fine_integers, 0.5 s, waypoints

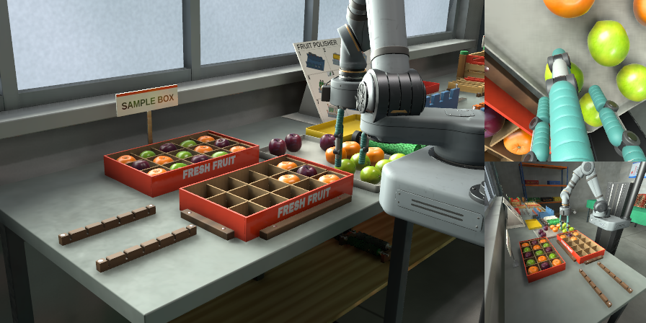R 409 -108 53, -1 0 -100, 7 -100 0, 61. Base. Camera -337 1021 497, 66 -67 -33, -71 -71 1
40894,-10768,5271,-31355,-1109,99,6090,0,0,0

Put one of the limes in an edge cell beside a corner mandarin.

40827,-10720,3549,-31372,-1159,86,4592,6,59,2
